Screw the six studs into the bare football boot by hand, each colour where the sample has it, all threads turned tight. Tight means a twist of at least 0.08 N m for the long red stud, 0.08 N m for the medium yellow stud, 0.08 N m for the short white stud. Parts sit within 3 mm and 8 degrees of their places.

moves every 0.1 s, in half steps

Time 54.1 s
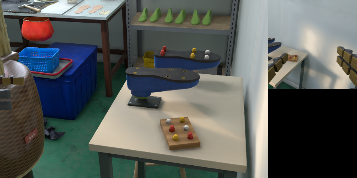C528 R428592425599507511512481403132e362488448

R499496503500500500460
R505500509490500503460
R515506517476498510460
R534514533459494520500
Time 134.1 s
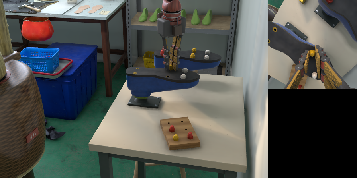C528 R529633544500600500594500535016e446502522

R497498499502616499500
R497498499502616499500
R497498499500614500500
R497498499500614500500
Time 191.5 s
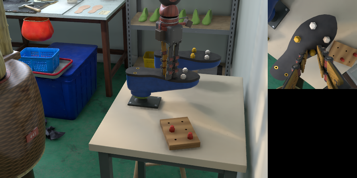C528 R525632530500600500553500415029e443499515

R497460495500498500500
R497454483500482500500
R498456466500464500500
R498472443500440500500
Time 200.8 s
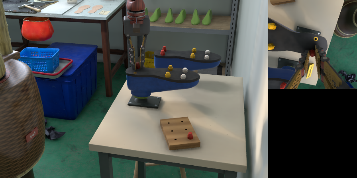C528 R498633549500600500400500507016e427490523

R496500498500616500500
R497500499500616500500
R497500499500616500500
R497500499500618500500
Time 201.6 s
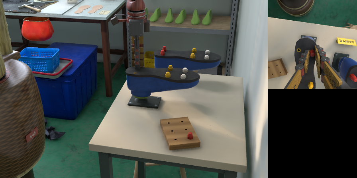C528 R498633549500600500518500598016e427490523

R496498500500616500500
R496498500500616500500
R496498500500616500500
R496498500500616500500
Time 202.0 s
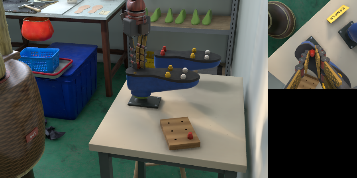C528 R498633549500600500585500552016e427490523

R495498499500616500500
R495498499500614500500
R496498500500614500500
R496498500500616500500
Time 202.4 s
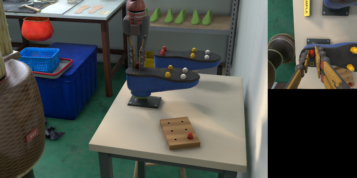C528 R498633549500600500596500472016e427490523

R496498500500616500500
R496498500500606500500
R496498500500568500500
hold
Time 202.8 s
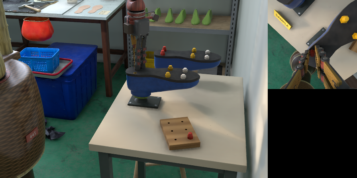C528 R498633549500600500555500416016e427490523

R496498500500504500500
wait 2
R496498500500500500510
R496498500500500500509
hold
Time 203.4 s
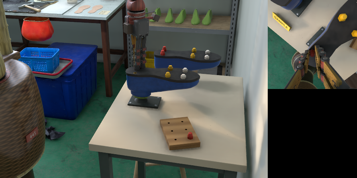C528 R498633549500600500552500415016e427490523

hold
R496496498
hold
R498496497500492500500
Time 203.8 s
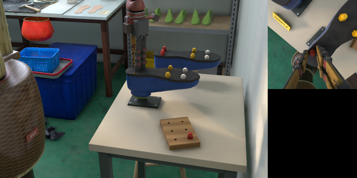C528 R498633549500600500553500415025e427490523

R497496499500452500500
R497496499500410500500
R497496499500390500500
R497498499500386500500
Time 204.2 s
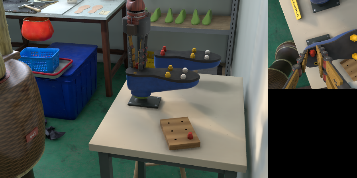C528 R498633549500600500593500463025e427490523

R497498499500386500500
R497496499500386500500
R496496498500384500500
R496496498500384500500
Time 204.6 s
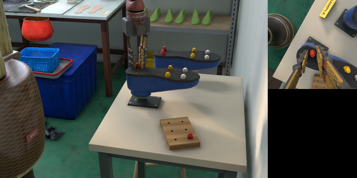C528 R498633549500600500589500545025e427490523

R497496499500386500500
R497496499501386502500
R497496499501386502500
R499498498500386500500
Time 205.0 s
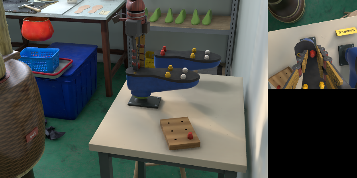C528 R498633549500600500527500596025e427490523

R499498498500384500500
R497496499500384500500
R497496499500386500500
R497496499500386500500
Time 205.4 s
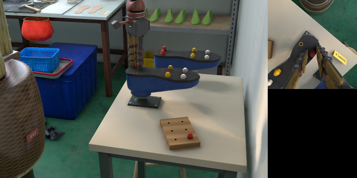C528 R498633549500600500447500585025e427490523

R496498498500384500500
R497496499500384500500
R497496499500386500500
R497498499500394500500
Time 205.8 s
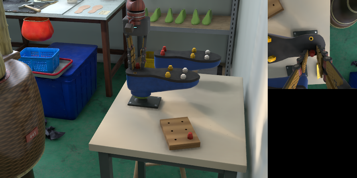C528 R498633549500600500402500517025e427490523

R496498498500432500500
R497496499500474500500
R497496499
hold
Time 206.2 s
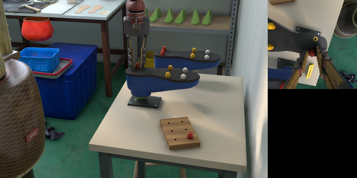C528 R498633549500600500400500497025e427490523

R497496499502500499475
hold
hold
hold
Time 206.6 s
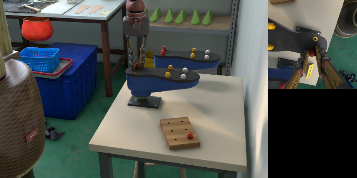C528 R498633549500600500400500497018e427490523

hold
hold
hold
hold
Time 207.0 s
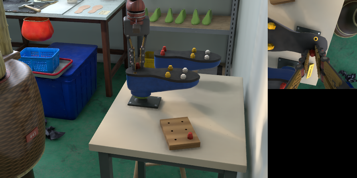C528 R498633549500600500400500497016e427490523

R496498498500508500500
R496498498500546500500
R496498498500588500500
R496498498500612500500
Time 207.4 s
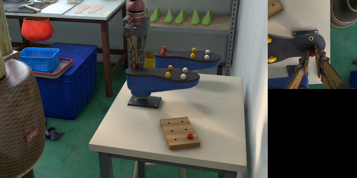C528 R498633549501600500407501538016e427490523

R496498498500616500500
R495498499500616500500
R495498499500616500500
R495498499500616500500
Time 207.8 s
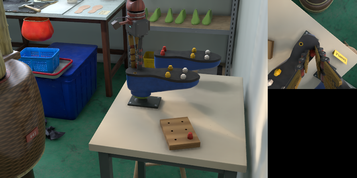C528 R498633549501600500466500594016e427490523

R495498499500616500500
R495498499500616500500
R495498499500616500500
R495498499500616500500
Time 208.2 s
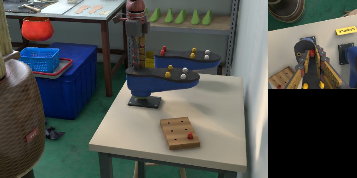C528 R498633549501600500547500588016e427490523

R495498499500616500500
R495498499500616500500
R496498500502616499500
R496498500502616499500
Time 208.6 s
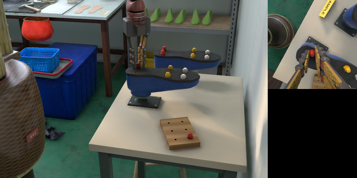C528 R498633549501600500597500524016e427490523

R496498500500616500500
R496498500500616500500
R496498500502616499500
R497498499502618499500
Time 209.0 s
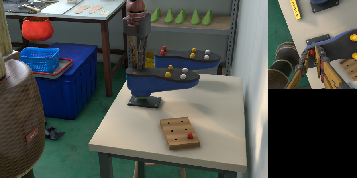C528 R498633549500600500583500444016e427490523

R497498499502610499500
R497498499500570500500
Re512498504
hold
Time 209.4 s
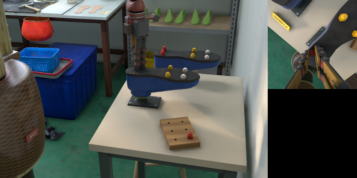C528 R498633549500600500553500415016e427490523

hold
R497498499500500500510
R497498499500500500509
hold
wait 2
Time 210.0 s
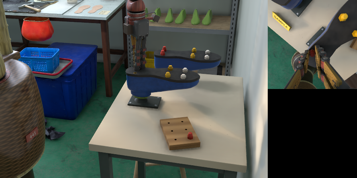C528 R498633549500600500553500415019e428490523

hold
R497498499500492500500
R497498499500454500500
R497498499500412500500
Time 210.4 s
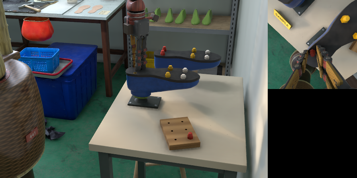C528 R498633549500600500563500423025e428490523

R497498499500390500500
R497498499500384500500
R496498498500384500500
R498498497500384500500
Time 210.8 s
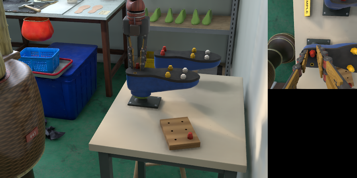C528 R498633549500600500600500494025e427490523

R498498497500384500500
R499498498500386500500
R497498499500386500500
R497498499500384500500
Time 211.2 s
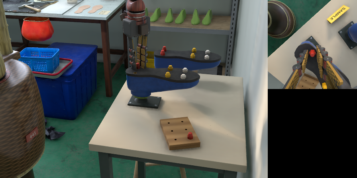C528 R498633549500600500572500570025e427490523

R497498499500384500500
R497498499500386500500
R497498499500386500500
R499498498500384500500
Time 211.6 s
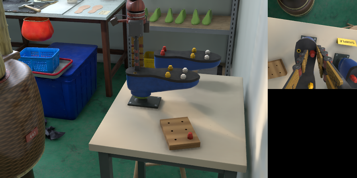C528 R498633549500600500496500600025e427490523

R499498498500384500500
R497498499500386500500
R496498500500386500500
R497498499500384500500
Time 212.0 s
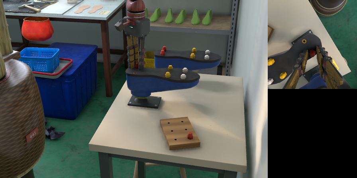C528 R498633549500600500423500564025e427490523

R497498499500384500500
R497498499500392500500
R497498499500432500500
R497498499500474500500
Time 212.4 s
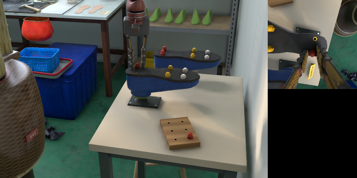C528 R498633549500600500400500499025e427490523

hold
hold
R497498499500500500490
R497498499500500500490
R497498499500502500490
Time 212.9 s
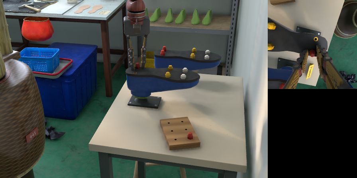C528 R498633549500600500400500496024e428490523

hold
R497498499500500500481
hold
hold
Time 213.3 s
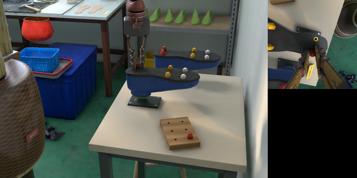C528 R498633549500600500400500497017e428490523

hold
hold
hold
R496498498502508499500
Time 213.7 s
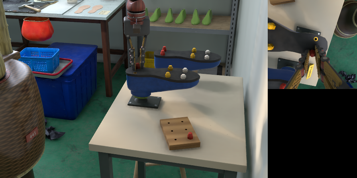C528 R498633549500600500400500497016e428490523

R497498499502546499500
R497498499500590500500
R497498499500610500500
R497498499500614500500
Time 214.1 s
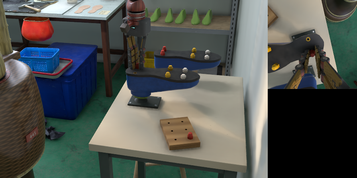C528 R498633549500600500417500556016e428490523

R496498498500616500500
R496498498500616500500
R496498498500616500500
R496498498500616500500
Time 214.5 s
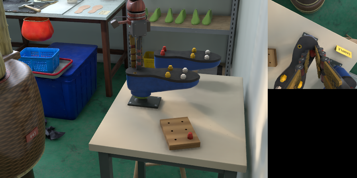C528 R498633549500600500486500599016e428490523

R497498499500616500500
R497498499500616500500
R497498499500618500500
R497498499500618500500
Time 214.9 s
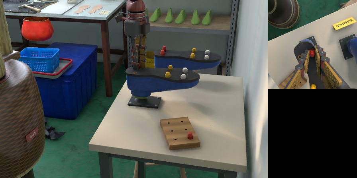C528 R498633549500600500565500576016e428490523

R497498499500616500500
R497498499500614500500
R497498499500616500500
R497498499500616500500
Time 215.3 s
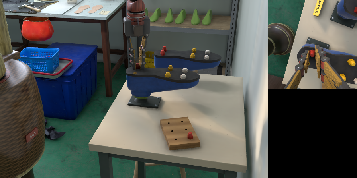C528 R498633549500600500600500503016e428490523

R497498499500616500500
R497498499500616500500
R497498499500616500500
R497498499500608500500
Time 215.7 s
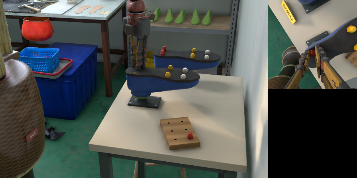C528 R498633549500600500570500428016e427490523

R497498499500570500500
R497498499500528500500
R497498499500506500500
hold
R497498499500500500510
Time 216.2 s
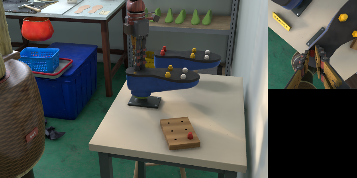C528 R498633549500600500553500415016e428490523

R497498499500500500509
hold
hold
hold
hold
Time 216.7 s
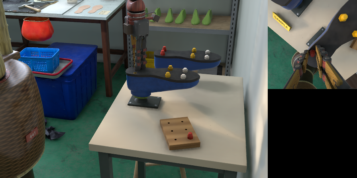C528 R498633549500600500553500415024e427490523

hold
hold
R497500499500492500500
R497500499500456500500
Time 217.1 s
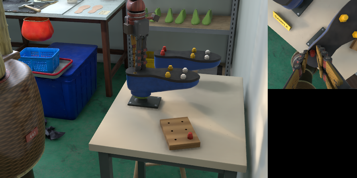C528 R498633549500600500557500418025e428490523

R497500499500414500500
R497500499500392500500
R496500498500388500500
R495500496500388500500
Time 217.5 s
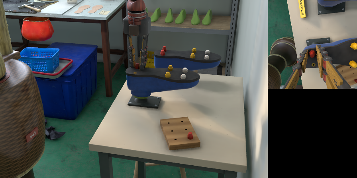C528 R498633549500600500598500480025e428490523

R495500496500388500500
R496500498500388500500
R496500498500388500500
R497500499500388500500
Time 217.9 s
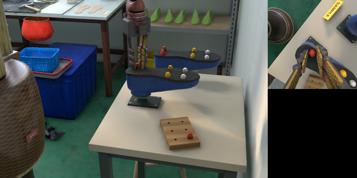C528 R498633549500600500582500557025e427490523

R497500499500388500500
R497500499500390500500
R496500498500390500500
R497500499500388500500
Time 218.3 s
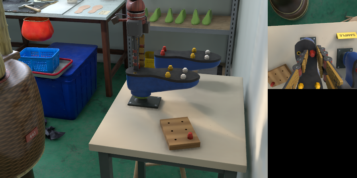C528 R498633549500600500516500599025e427490523

R499500498500388500500
R500500500500390500500
R500500500502390499500
R496500498500388500500
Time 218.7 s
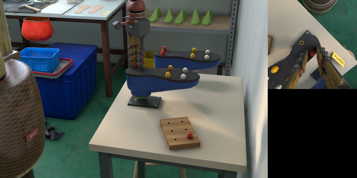C528 R498633549500600500440500580025e428490523

R496500498500388500500
R496500500500390500500
R497500499500390500500
R496500500500388500500
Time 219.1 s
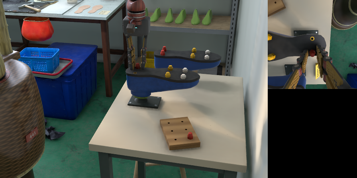C528 R498633549500600500401500512025e427490523

R497500499500388500500
R497500499500388500500
R496500498500390500500
R495500499500390500500
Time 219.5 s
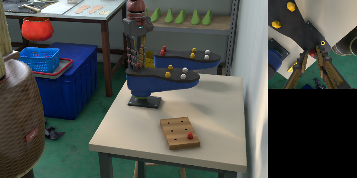C528 R498633549500600500423500436025e427490523

R496500500500396500500
R497500499500434500500
R499500498500474500500
hold
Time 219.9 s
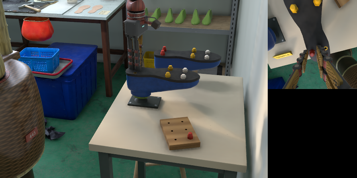C528 R498633549500600500454500411025e428490523

hold
R499500498502502499490
R499500498502502499490
R499500498500502500490
